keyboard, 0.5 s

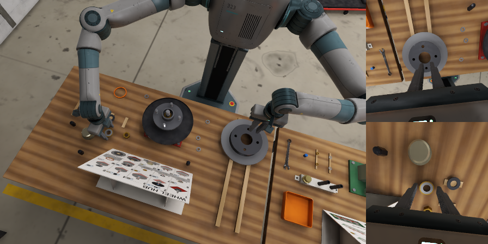R -319 1019 372, 0 100 0, 28 0 96, 60. L 371 841 334, 0 100 0, -96 0 29, 20. Base. Camera 1044, 6 92 39, 100 -6 0

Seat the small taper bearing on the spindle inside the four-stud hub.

R> f1 w1 x34
